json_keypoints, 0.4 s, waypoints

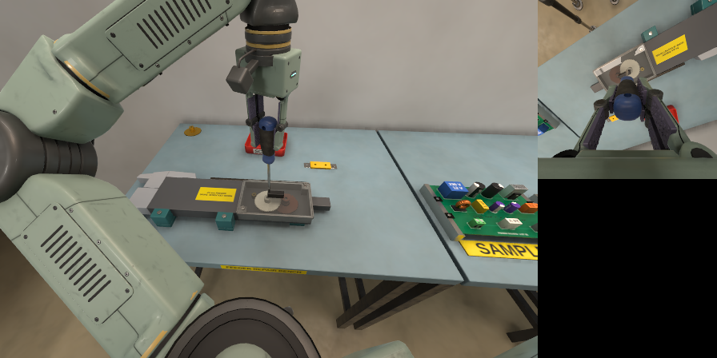R 549 -119 244, 0 0 -100, 75 66 0, 31. Base. Head -17 45. Camera 234 -24 458, 68 -21 -71, -29 -96 0
{"arm": {"points": [549.3, -119.0, 363.6, 530.4, -136.0, 243.6, 568.2, -102.4, 243.6]}, "base": [0.0, 0.0, 0.000], "head": [-0.296, 0.786]}

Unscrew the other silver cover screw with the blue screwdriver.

{"arm": {"points": [549.3, -119.2, 363.8, 541.8, -126.0, 243.9, 556.7, -112.7, 243.8]}, "base": [-3.5, 55.1, 0.000]}
